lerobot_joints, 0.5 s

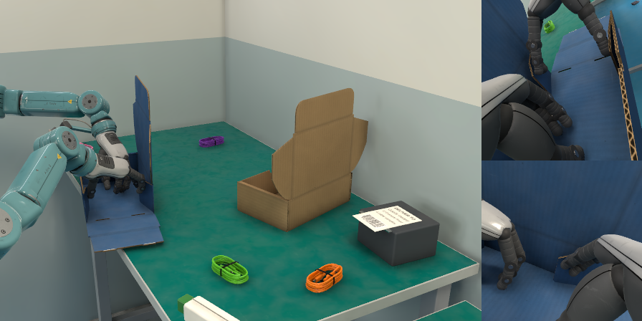R joints 64 -6 -67 80 18 -66 80, 539 191 854, 1 50 -87, 100 8 6, 95, tips 15 -7 124, 21 103 125, 4 103 125. L joints 58 58 -49 85 -79 62 141, 535 296 819, -10 -15 -98, -60 80 -6, 25, tips 16 -27 124, 21 -67 126, 4 -67 125. Torso joints 226. Base. Camera 551 -1036 1374, 22 91 -35, 97 -23 0
{"right_j1.pos": 64.3, "right_j2.pos": -6.2, "right_j3.pos": -66.9, "right_j4.pos": 80.5, "right_j5.pos": 18.1, "right_j6.pos": -66.0, "right_j7.pos": 79.7, "right_grip.pos": 99, "right_thumb_x.pos": 14.5, "right_thumb_y.pos": -7.5, "right_thumb_z.pos": 124.2, "right_index_x.pos": 21.0, "right_index_y.pos": 102.5, "right_index_z.pos": 125.2, "right_middle_x.pos": 3.7, "right_middle_y.pos": 103.3, "right_middle_z.pos": 125.2, "left_j1.pos": 57.7, "left_j2.pos": 57.8, "left_j3.pos": -49.2, "left_j4.pos": 84.9, "left_j5.pos": -79.3, "left_j6.pos": 62.2, "left_j7.pos": 140.8, "left_grip.pos": 27, "left_thumb_x.pos": 16.3, "left_thumb_y.pos": -26.8, "left_thumb_z.pos": 124.3, "left_index_x.pos": 21.1, "left_index_y.pos": -67.4, "left_index_z.pos": 125.5, "left_middle_x.pos": 3.6, "left_middle_y.pos": -67.1, "left_middle_z.pos": 125.3, "t1.pos": 225.9, "forward.pos": 0.0, "left.pos": 0.0, "turn_left.pos": 0.0}

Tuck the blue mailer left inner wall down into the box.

{"right_j1.pos": 70.9, "right_j2.pos": -6.2, "right_j3.pos": -71.3, "right_j4.pos": 80.3, "right_j5.pos": 23.2, "right_j6.pos": -67.4, "right_j7.pos": 83.2, "right_grip.pos": 100, "right_thumb_x.pos": 18.0, "right_thumb_y.pos": -11.1, "right_thumb_z.pos": 123.5, "right_index_x.pos": 21.1, "right_index_y.pos": 103.6, "right_index_z.pos": 125.0, "right_middle_x.pos": 4.1, "right_middle_y.pos": 103.0, "right_middle_z.pos": 125.5, "left_j1.pos": 56.5, "left_j2.pos": 57.2, "left_j3.pos": -49.3, "left_j4.pos": 83.8, "left_j5.pos": -78.6, "left_j6.pos": 61.4, "left_j7.pos": 138.8, "left_grip.pos": 28, "left_thumb_x.pos": 12.2, "left_thumb_y.pos": -25.7, "left_thumb_z.pos": 124.8, "left_index_x.pos": 21.1, "left_index_y.pos": -67.5, "left_index_z.pos": 125.5, "left_middle_x.pos": 4.6, "left_middle_y.pos": -67.1, "left_middle_z.pos": 125.3, "t1.pos": 224.8, "forward.pos": 0.0, "left.pos": -0.1, "turn_left.pos": 0.0}
